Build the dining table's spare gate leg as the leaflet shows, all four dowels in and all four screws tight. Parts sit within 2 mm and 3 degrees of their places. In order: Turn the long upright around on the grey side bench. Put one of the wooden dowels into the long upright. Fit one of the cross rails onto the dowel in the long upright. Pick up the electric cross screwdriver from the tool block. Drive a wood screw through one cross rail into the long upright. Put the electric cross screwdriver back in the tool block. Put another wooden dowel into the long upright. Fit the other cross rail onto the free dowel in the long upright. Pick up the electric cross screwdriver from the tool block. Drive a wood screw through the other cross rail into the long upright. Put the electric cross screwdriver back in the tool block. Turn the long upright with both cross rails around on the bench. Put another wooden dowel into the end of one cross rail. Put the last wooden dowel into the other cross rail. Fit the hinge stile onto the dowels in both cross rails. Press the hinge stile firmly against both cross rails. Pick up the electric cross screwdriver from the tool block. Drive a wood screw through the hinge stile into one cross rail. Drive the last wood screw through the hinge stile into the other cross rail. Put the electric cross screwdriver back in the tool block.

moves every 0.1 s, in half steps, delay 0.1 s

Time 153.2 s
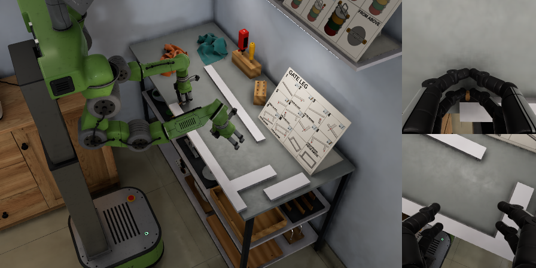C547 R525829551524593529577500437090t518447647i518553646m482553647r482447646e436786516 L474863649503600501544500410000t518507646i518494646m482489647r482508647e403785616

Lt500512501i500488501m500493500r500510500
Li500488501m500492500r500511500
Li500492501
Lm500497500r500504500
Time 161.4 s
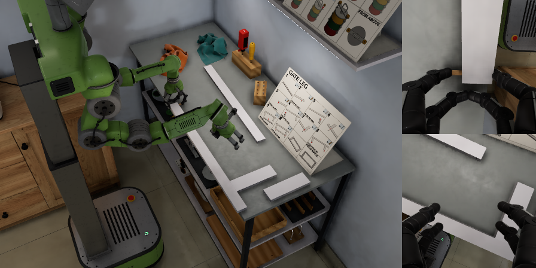C547 R525829551524593529577500437090t518447647i518553646m482553647r482447646e436786516 L461865648500600500410500456056t518539646i518467646m482494639r482505639e393793612

Lt500465489i500549477m500519488r500481488
Lt500464489i500549476m500520488r500480488
Lt500464488i500550475m500521487r500479487
Lt500463488i500551474m500522486r500479486
Lt500462487i500552473m500523485r500478485
Lt500462487r500477485
Lt500461486i500553471m500524483r500476483
Lt500460486i500554470m500525483r500475483
Lt500460485i500554469m500526482r500475482
Lt500459485i500555469r500474481
Lt501459484i500555467m500527480r500473480
Lt501458484i499556467m500528480r500472480
Lt500457483i499556466m500529479r500472479
Lt500457482i499557464m500530478r500471477
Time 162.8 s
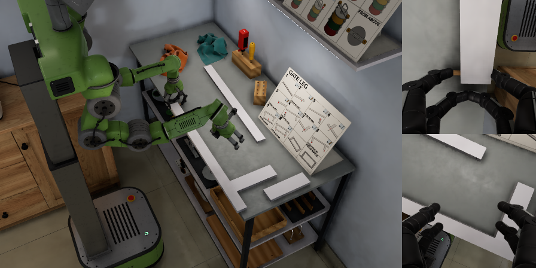C547 R525829551524593529577500437090t518447647i518553646m482553647r482447646e436786516 L461865648500600500410500456052t519537646i518469645m482495639r482504639e393793612

Lt500456482m500530477r500470477
Lt500455481i500558462m500531476r500469476
Li500559461m500532475r500469475
Lt500454480i500559460r500468474
Lt500453479i500560459m500533473r500468473
Li500560458r500467473
Lt500462486i500551472m500527480r500473480
Lt500486498i500520495m500510495r500490495
Lt500501500i500500501m500500501r500500501
Lt500501500i500499500m500499500r500501500
Lt500501500i500499500m500499500r500501500
Lt500501500i500498500m500499499r500501499
Lt500505500i500495500m500492502r500508502
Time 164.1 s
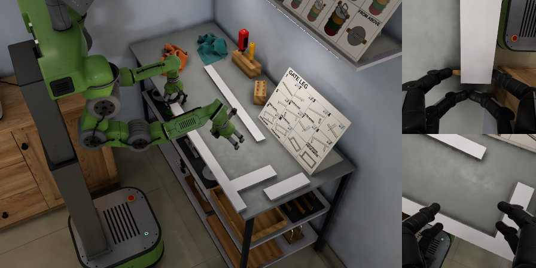C547 R525829551524593529577500437090t518447647i518553646m482553647r482447646e436786516 L461865648500600500410500456058t518540646i518466646m482492640r482506640e393793612

Lt500511500i500487500m500476505r500524505
Lt500514500i500480500m500465506r500536506
Lt500509501i500481500m500470505r500531505
Lt500502501i500485500m500481502r500520502
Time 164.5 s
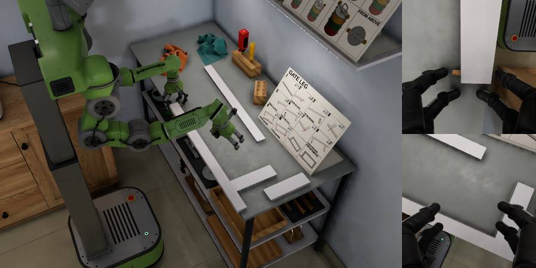C547 R525829551524593529577500437090t518447647i518553646m482553647r482447646e436786516 L461865648500600500410500456084t518553646i518452646m482466646r482533646e393793612

Lt500497500i500497500m500490500r500510500
Lt500496500i500506500m500492500r500505500
Lt500495500i500509500m500494500
L500496500m500495500
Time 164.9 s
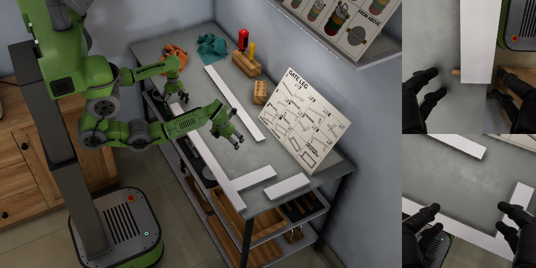C547 R525829551524593529577500437090t518447647i518553646m482553647r482447646e436786516 L461865648500600500410500456087t518551647i518447646m482453646r482547646e393793612

L504476502
L510450505m500499500
L512426508m500502500
L515412508
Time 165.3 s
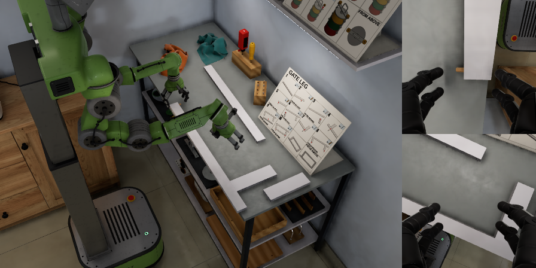C547 R525829551524593529577500437090t518447647i518553646m482553647r482447646e436786516 L462860648500600500410500456080t518548647i518452646m482449646r482548647e394791613

L514418506
L511436506
L506464503m500501500
L501486501
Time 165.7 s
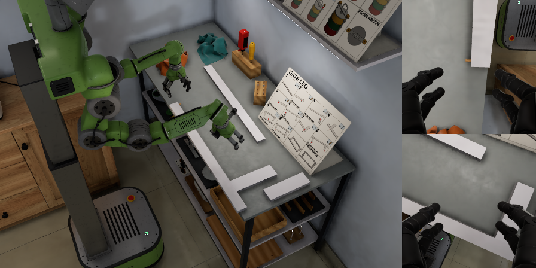C547 R525829551524593529577500437090t518447647i518553646m482553647r482447646e436786516 L465844650500600500410501456080t518548647i518452646m482451646r482548647e397784614

hold
hold
hold
hold
B503498502
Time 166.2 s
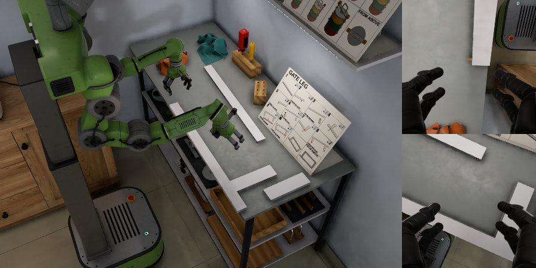C547 R525829551524593529577500437090t518447647i518553646m482553647r482447646e436786516 L466843650500600500410500456080t518548647i518452646m482452646r482548647e397783614

B512494509
B524488520
B536482529
B545478535
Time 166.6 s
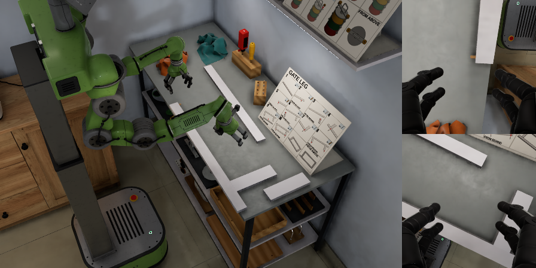C547 R533828558523593530580500441090t518447647i518553646m482553647r482447646e447786519 L469842654501600500412501452080t518548647i518452646m482452646r482548647e404783615

B550476539
B550475540
B546477537
B539481530
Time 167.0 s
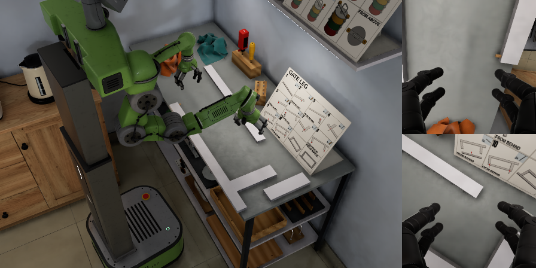C547 R554829574519593532586500449090t518447647i518553646m482553647r482447646e467786526 L481843664500600500418500443080t518548647i518452646m482452646r482548647e415783618

B528487522
B514493512
hold
hold
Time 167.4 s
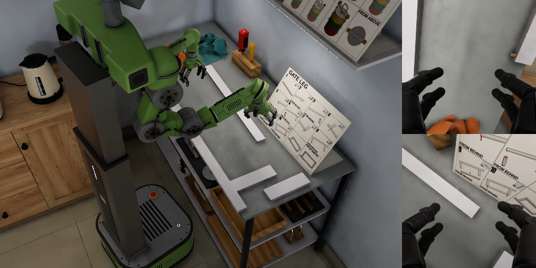C547 R563829584517593533589500454090t518447647i518553646m482553647r482447646e482786532 L485843669500600500421500439080t518548647i518452646m482452646r482548647e424783620

hold
hold
hold
hold
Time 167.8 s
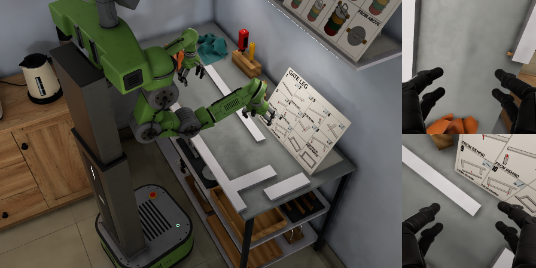C547 R562829584517593533589500454090t518447647i518553646m482553647r482447646e482786532 L484842669500600500421500439080t518548647i518452646m482452646r482548647e424783620

hold
hold
R497496494 L496496498501498499500t500501500i500499500m500499500r500501500
R508504476497506503500 L497492503499488496500t500505500i500495500m500495500r500505500
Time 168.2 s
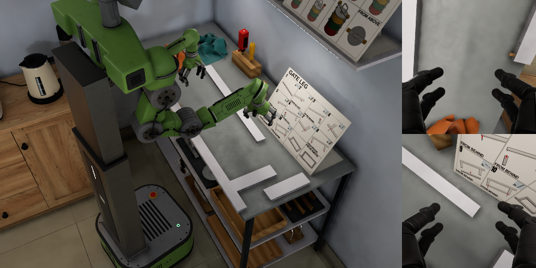C547 R562829584517593533589500454090t518447647i518553646m482553647r482447646e482786532 L484842669500600500421500439080t518548647i518452646m482452646r482548647e424783620

R521512453494514505500 L500488508499478493500
R535518429491520508500 L502484514498466489500r500504500
R543522411490524510500 L502480517499456484500
R547524398488526511500 L499478517498450483500
